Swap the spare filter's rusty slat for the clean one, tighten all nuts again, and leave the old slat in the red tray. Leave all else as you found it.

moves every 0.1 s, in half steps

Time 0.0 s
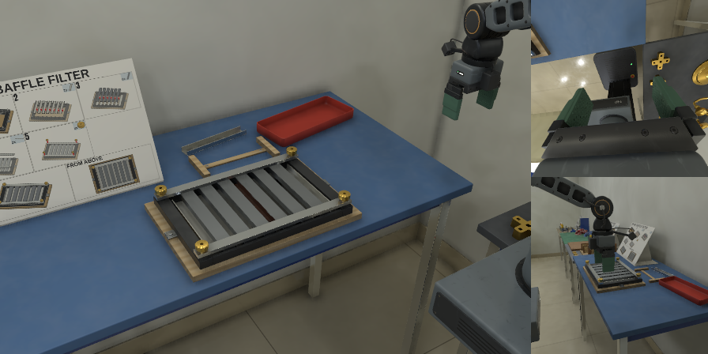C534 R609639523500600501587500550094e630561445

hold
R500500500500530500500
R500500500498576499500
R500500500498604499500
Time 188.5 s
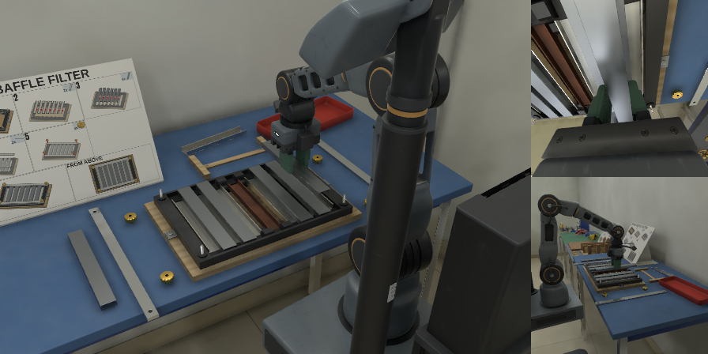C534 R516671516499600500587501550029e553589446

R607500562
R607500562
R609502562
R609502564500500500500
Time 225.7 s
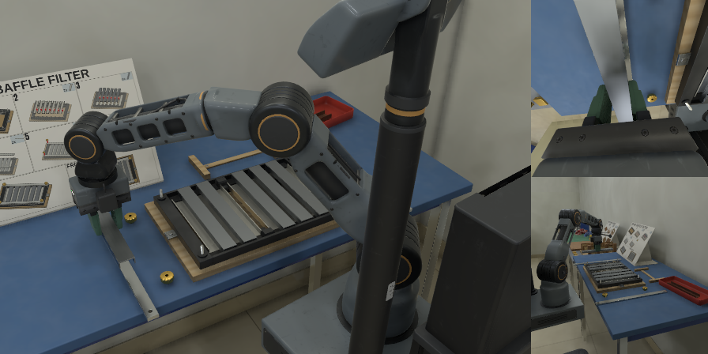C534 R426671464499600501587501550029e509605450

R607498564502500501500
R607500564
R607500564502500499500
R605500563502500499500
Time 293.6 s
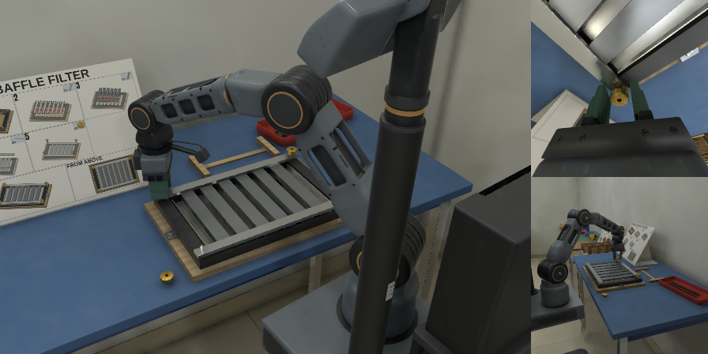C534 R442681504500600500502500400033e513606466

R500498500500494500500
R500500500500454500500
R500500500500412500500
R500500500499392502500
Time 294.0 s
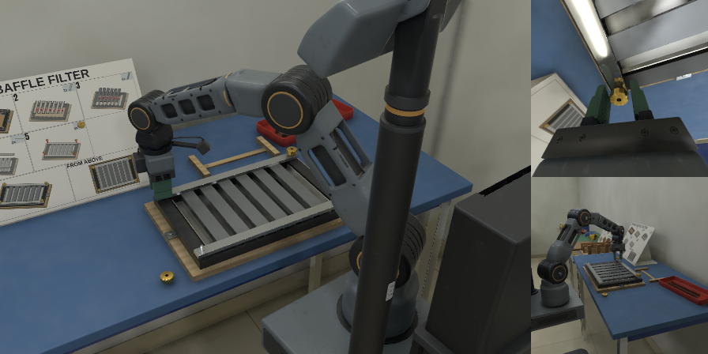C534 R442681504500600500545500411033e513606465

R500500500498388501500
R499500502498388499500
R499500502500388500500
R500500500500388500500
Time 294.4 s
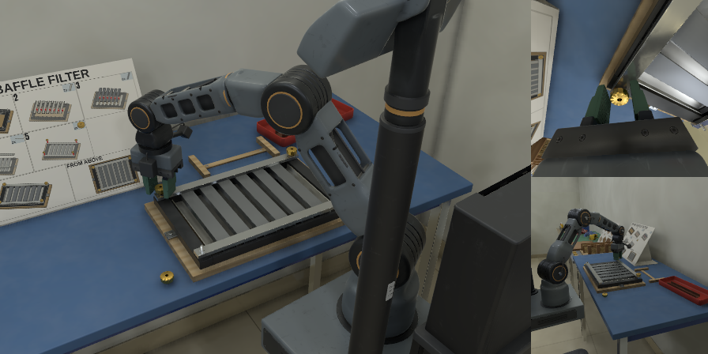C534 R442681505500600500597500475033e513606466

R500498500499390502500
R500498500499390502500
R500500500500388500500
R500500500500388500500
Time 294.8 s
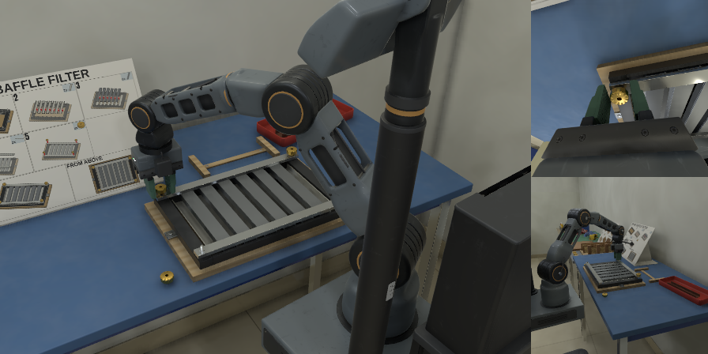C534 R442681504500600500583500556033e513606465

R500500500498390499500
R502500501498390499500
R500500500500388500500
R500500500500388500500
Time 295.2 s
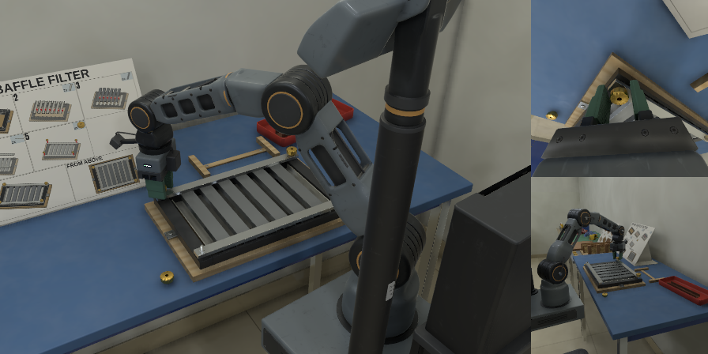C534 R442681504500600500513500599033e513606466

R500498500500388500500
R500500500499388502500
R500500500499388502500
R500500500500390500500
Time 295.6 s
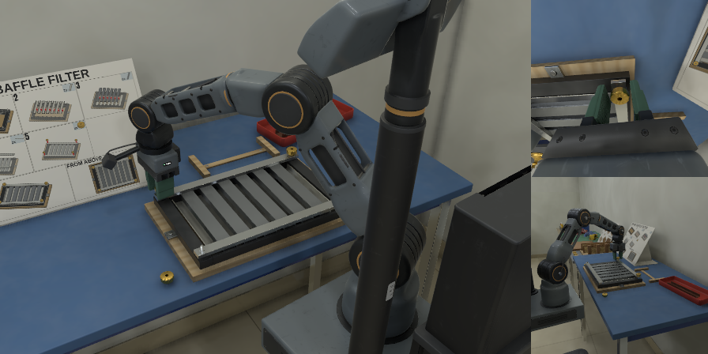C534 R442681504499600500443500582033e513605465

R500500500500390500500
R500500500498388499500
R500498500498388499500
R500498500500388500500
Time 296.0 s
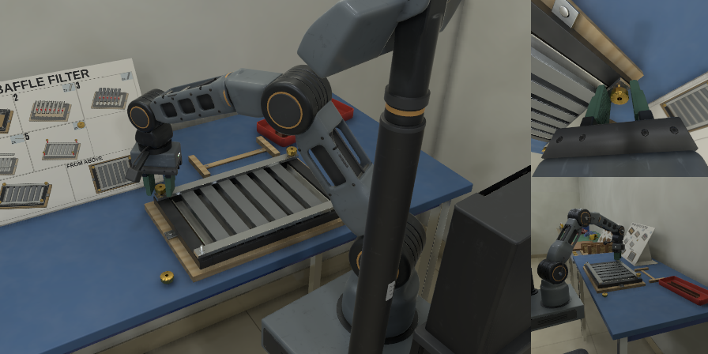C534 R442680504500600500400500501033e513606466

R500500500499390502500
R500500500499390502500
R499500502500396500467
R500500500500434500500
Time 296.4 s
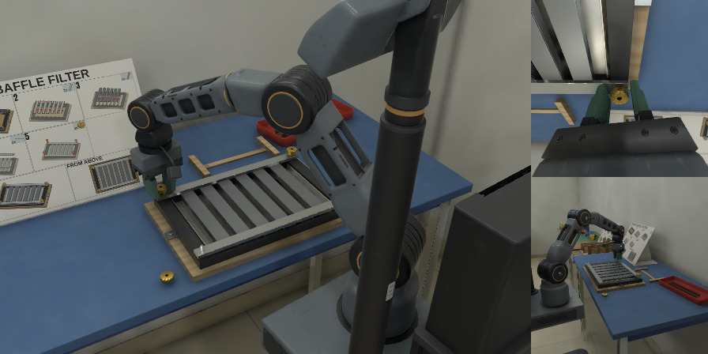C534 R442680505500600500424500435033e513606465

R500500500
hold
hold
R500500500500500500500
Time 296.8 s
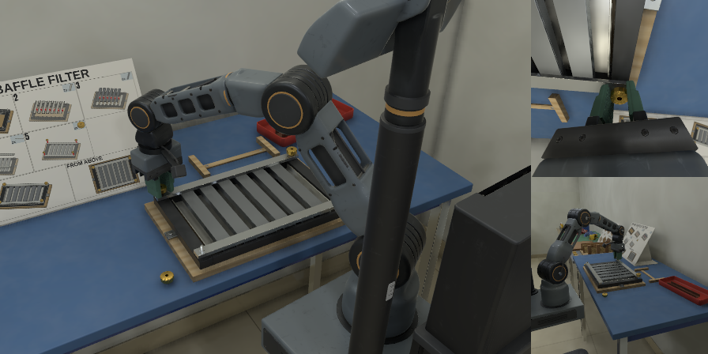C534 R442680505500600500431500428023e513606465

R500500500500508500500
R500500500500546500500
R500500500500588500500
R500500500500608500500
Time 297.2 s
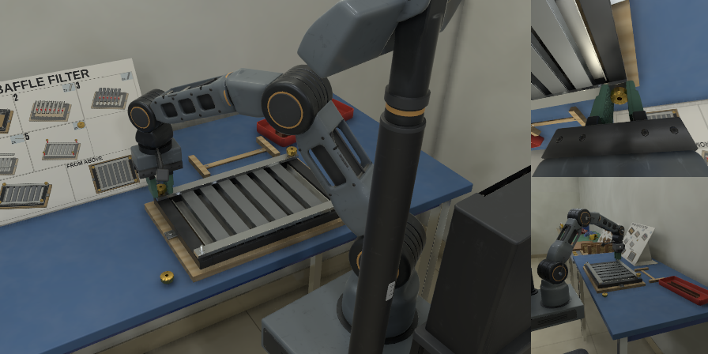C534 R442680505500600500410500455023e513606466

R500500500501612498500
R500500500501612498500
R500500500501612498500
R500500500501612498500
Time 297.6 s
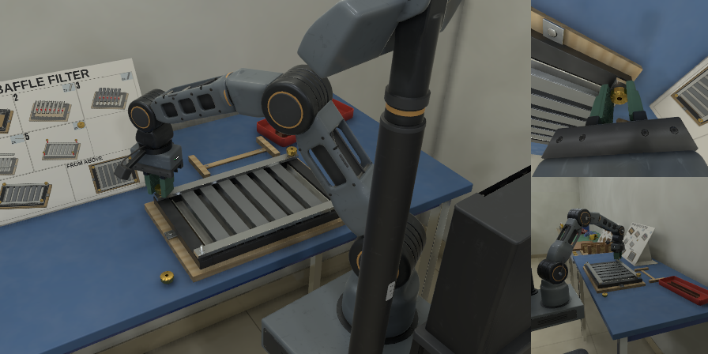C534 R442680505499600500412500547023e513606466

R500500500501612498500
R500500500501612498500
R500500500501610498500
R500500500501610498500
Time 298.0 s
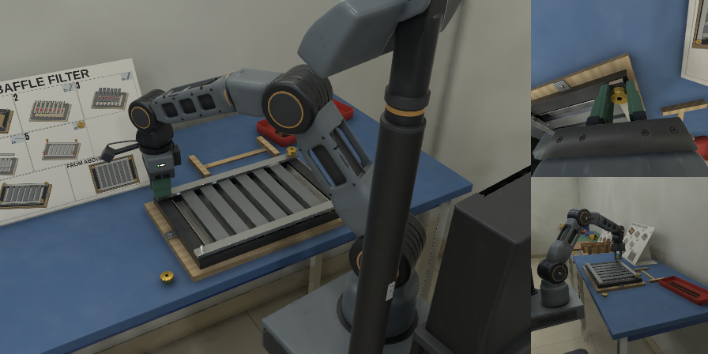C534 R442681505499600500477500597023e513605466

R500500500501612498500
R500500500501612498500
R500500500501612498500
R500500500501612498500
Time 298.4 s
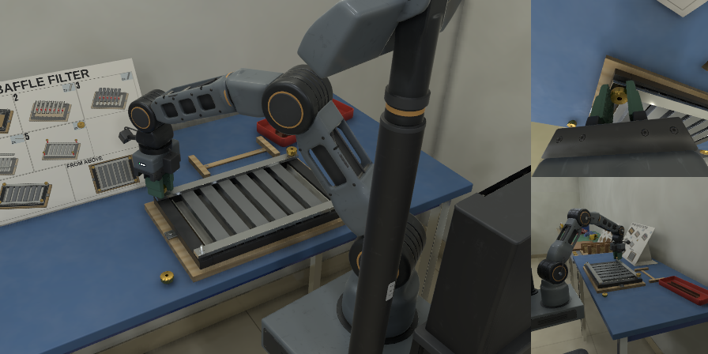C534 R442681505499600500558500582023e513605465

R500500500501612498500
R500500500501612498500
R500500500501612498500
R500500500501610498500
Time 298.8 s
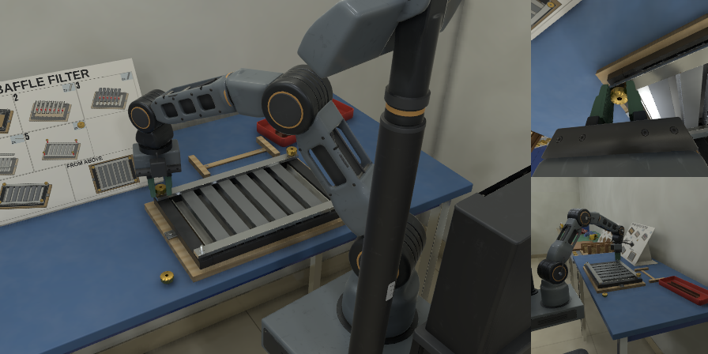C534 R442681504499600500599501511023e513606465

R500500500501610498500
R500500500501612498500
R500500500501612498500
R500500500501612498500
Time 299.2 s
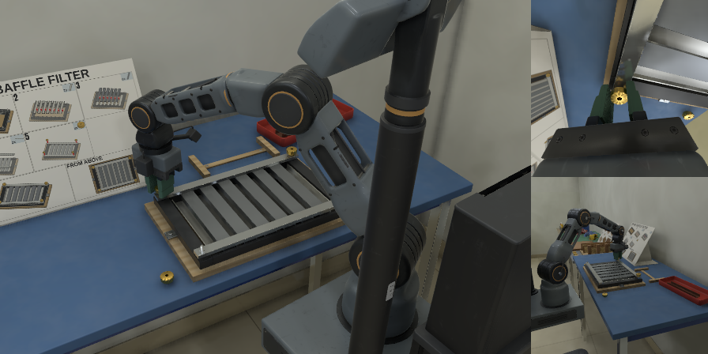C534 R442681505499600500574501433023e513606465

R500500500501612498500
R500500500501612498500
R500500500501604498500
R500500500501564498500
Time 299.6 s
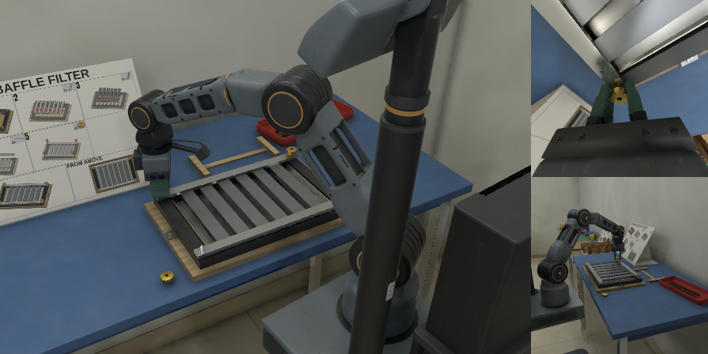C534 R442681505499600500512500401023e513606465

R500500500500522500500
hold
hold
R500500500500500500510
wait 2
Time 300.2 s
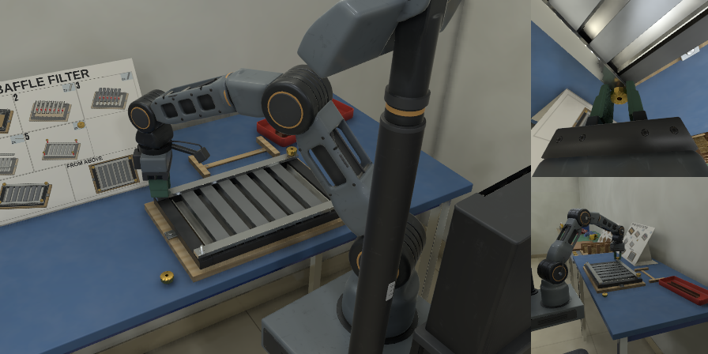C534 R442681505499600500502500400023e513606465

hold
hold
hold
R500500500500492500500
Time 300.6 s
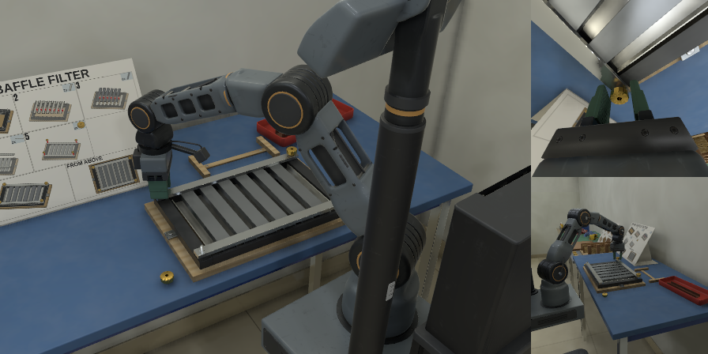C534 R442681504499600500502500400033e513606465

R500500500498454499500
R502500501498412499500
R502500501500392500500
R500498500500388500500
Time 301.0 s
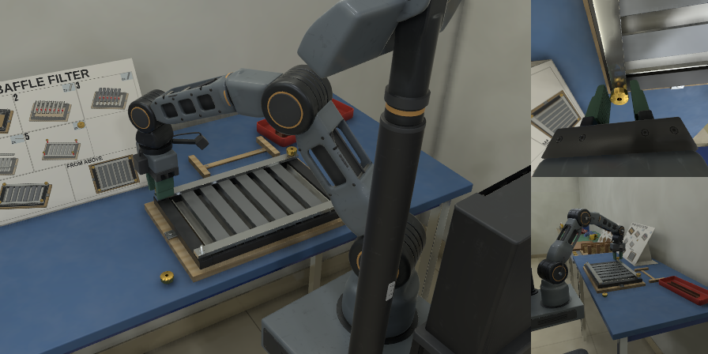C534 R442681505500600500554500416033e513606466

R498498499500388500500
R500500500499388502500
R500500500498388501500
R502500501498390499500
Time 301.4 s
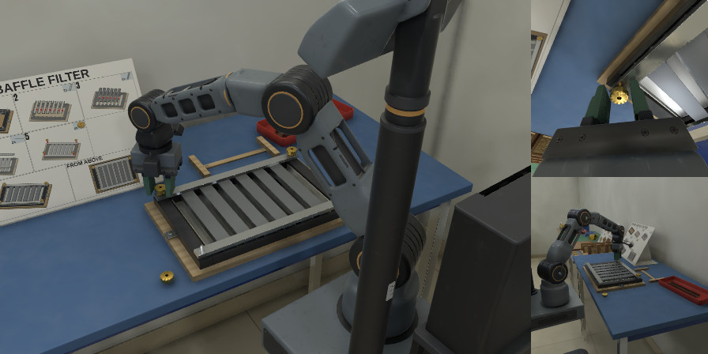C534 R442680504500600500600500496033e513606466

R500500500500390500500
R500500500500388500500
R500500500500388500500
R500500500499390502500
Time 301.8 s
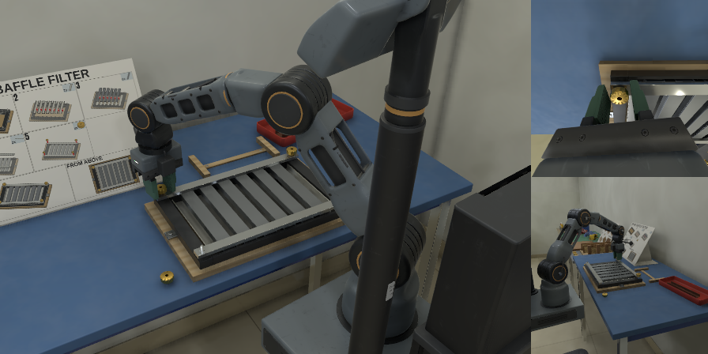C534 R442681504500600500569500572033e513606465

R500500500498388501500
R500500500498388499500
R499500502500388500500
R500500500500388500500
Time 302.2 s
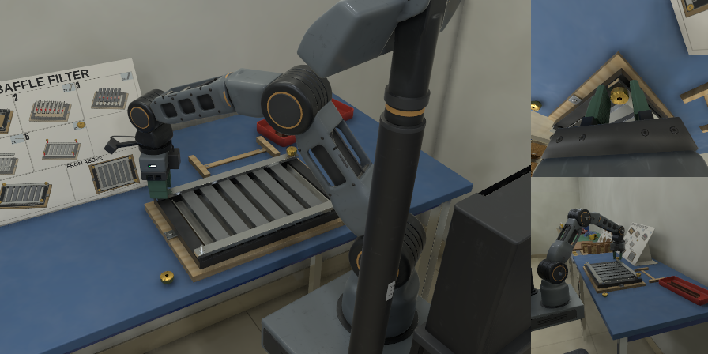C534 R442681505500600500492500600033e513606466

R500500500500390500500
R500500500499390502500
R500500500499388502500
R502500501500388500500
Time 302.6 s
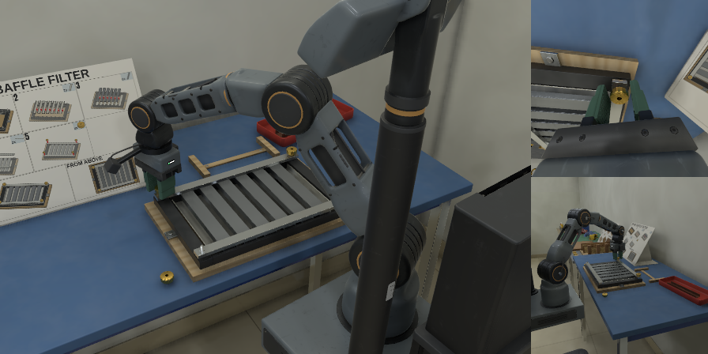C534 R442681505500600500420500560033e513606466

R500500500500388500500
R500500500500388500500
R500500500500390500500
R500500500498390499500
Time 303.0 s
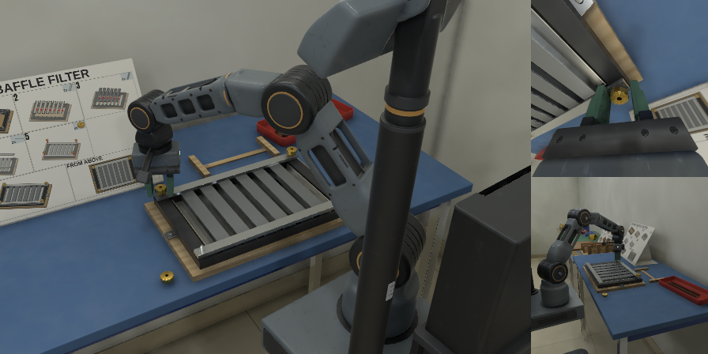C534 R442681504500600500402500480033e513606465

R500500500498388499500
R500500500499396502467
R500498500499436502500
R502498501500478500500
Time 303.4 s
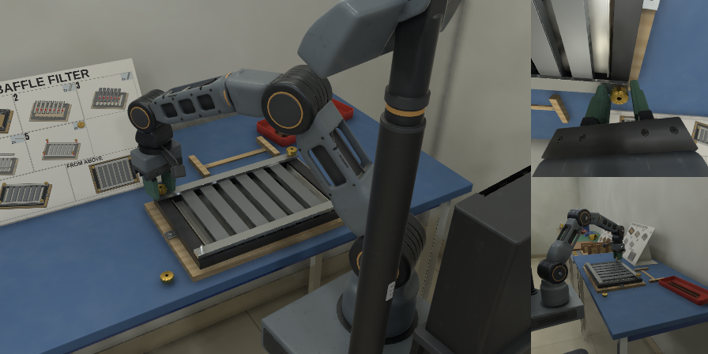C534 R442680504500600500430500428033e513606466

hold
R500500500500500500500
hold
R500500500500508500500
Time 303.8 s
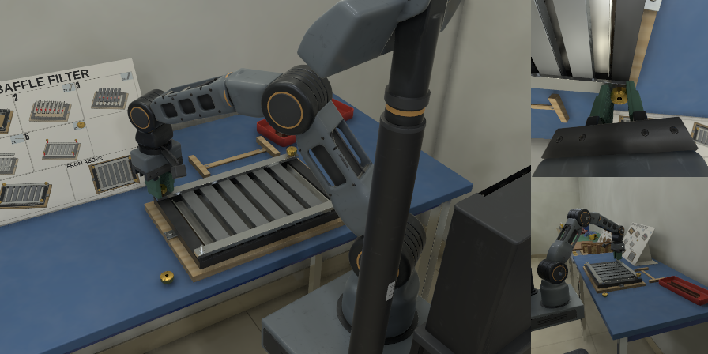C534 R442681504500600500431500428023e513606466

R500500500500546500500
R500500500500588500500
R500500500500608500500
R500500500501612498500
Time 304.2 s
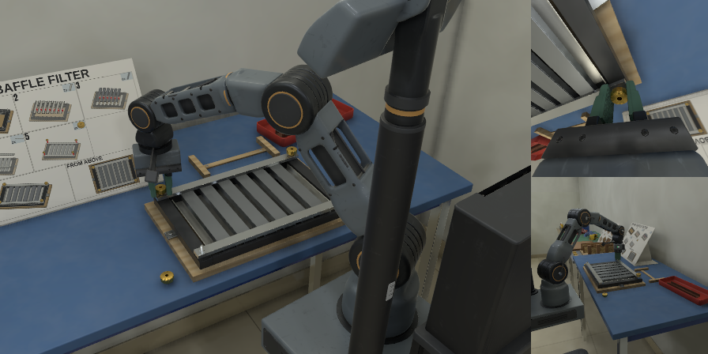C534 R442681504500600500401500486023e513606466

R500500500501612498500
R500500500501612498500
R500500500501612498500
R502500501501610498500
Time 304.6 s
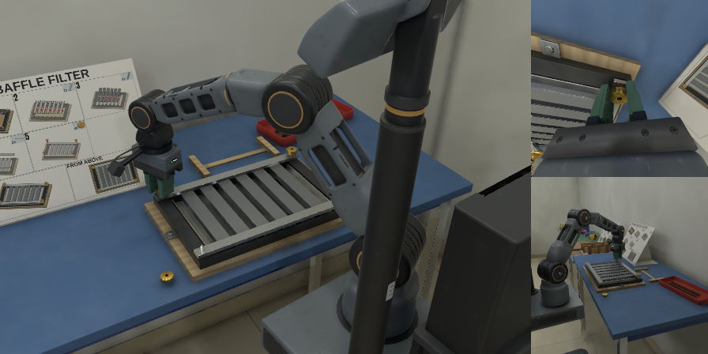C534 R442681504499600500424499565023e513606466

R502500501501610498500
R502500501501612498500
R502500501501612498500
R502500501501612498500
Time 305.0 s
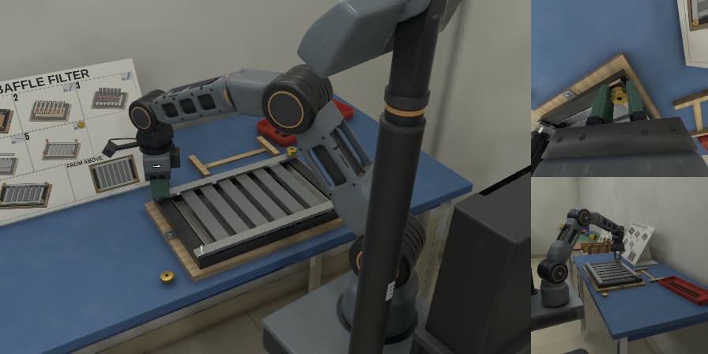C534 R442681505499600500498500600023e513605465

R502500501499612498500
R502500501499612498500
R500500500499612498500
R500500500501610498500
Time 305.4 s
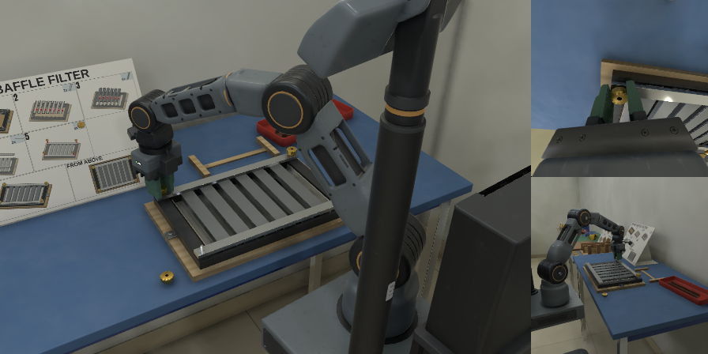C534 R442681505499600500566501575023e513606466

R500500500501612498500
R500500500501612498500
R500500500501612498500
R500500500501612498500
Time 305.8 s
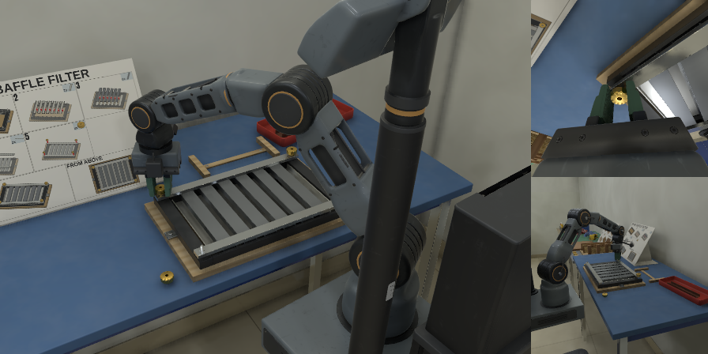C534 R442681505499600500599501490023e513606466

R500500500501610498500
R500500500501610498500
R500500500501612498500
R500500500501612498500
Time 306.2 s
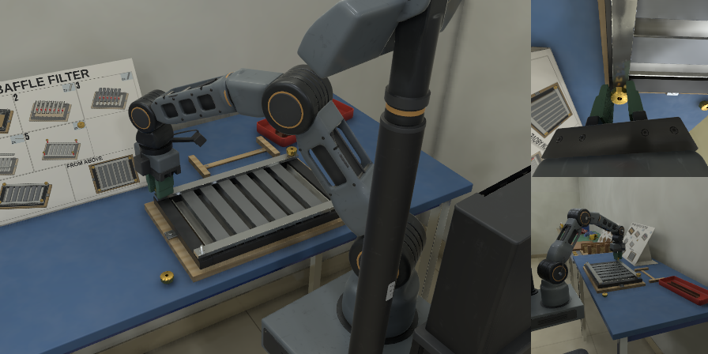C534 R442681505499600500567501426023e513606465

R500500500501612498500
R500500500501604498500
R500500500501564498500
R500500500500522500500
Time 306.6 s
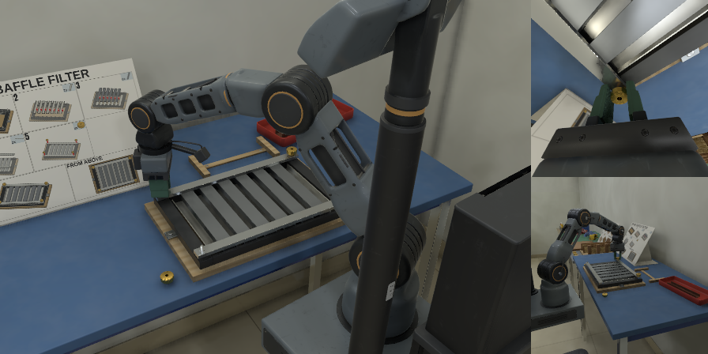C534 R442681505500600500503500400023e513606465

hold
hold
R500500500500500500510
hold
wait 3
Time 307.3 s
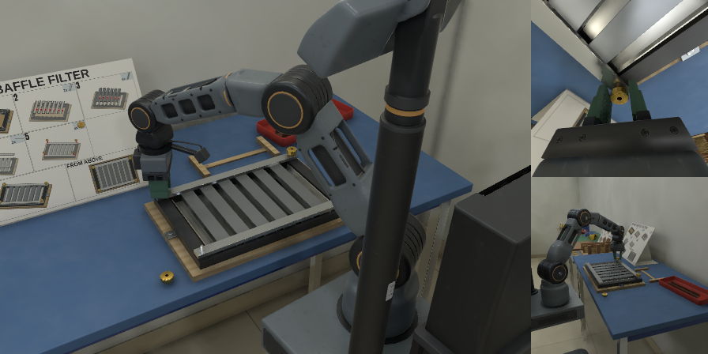C534 R442681505500600500502500400029e513606465

hold
R500500500500492500500
R500500500498454499500
R500500500498412499500
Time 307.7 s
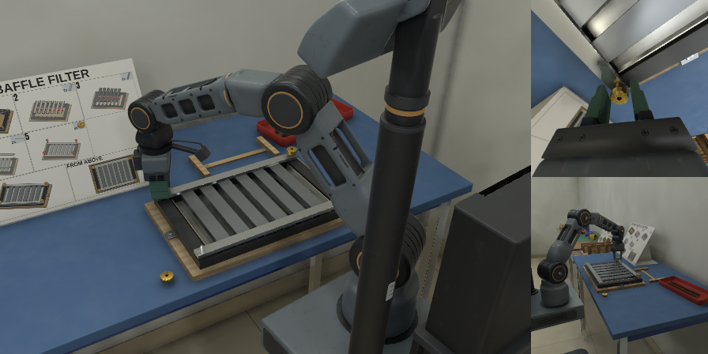C534 R442681504500600500517500401033e513606466

R500500500500392500500
R500500500500388500500
R500500500499388502500
R499500502499388502500
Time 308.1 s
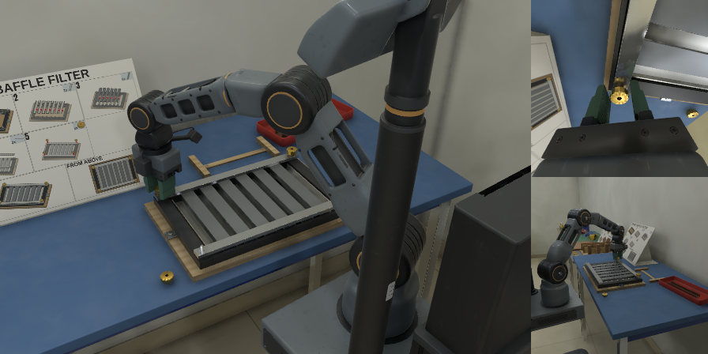C534 R442681504500600500584500446033e513606466

R502498501500388500500
R500500500498388499500
R500500500498390499500
R500500500500390500500
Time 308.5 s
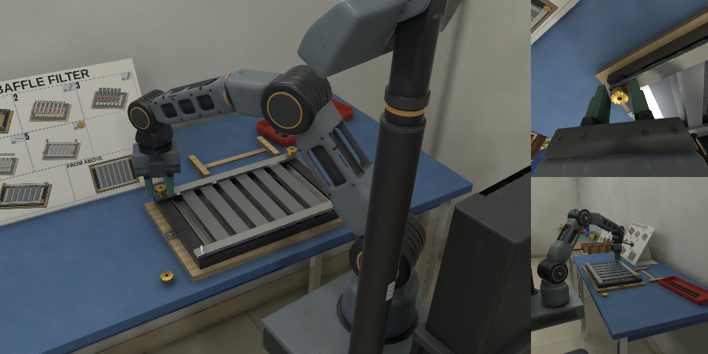C534 R442681505500600500596500527033e513606466

R500500500500388500500
R500500500500388500500
R500500500498388501500
R500500500498388501500
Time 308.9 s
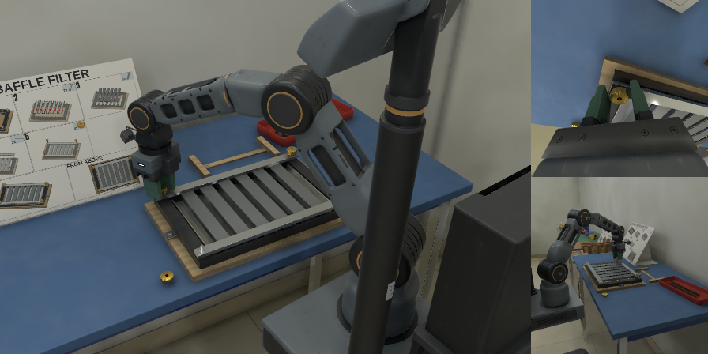C534 R442681505500600500553500585033e513606466

R502500501500390500500
R500500500500390500500
R500500500500388500500
R500500500500388500500
